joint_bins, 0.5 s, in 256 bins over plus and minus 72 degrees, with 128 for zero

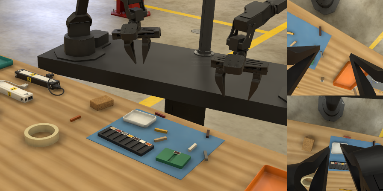R joints 53 28 66 5 81 38, 350 -51 172, -3 12 -99, -25 96 12, 24. L joints 27 12 93 -2 75 30, 426 287 156, 1 2 -100, -5 100 2, 66. Camera 1523 501 657, -82 -37 -43, -43 90 3

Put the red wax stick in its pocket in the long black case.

129 131 137 136 103 94 92 128 128 128 128 128 128 255
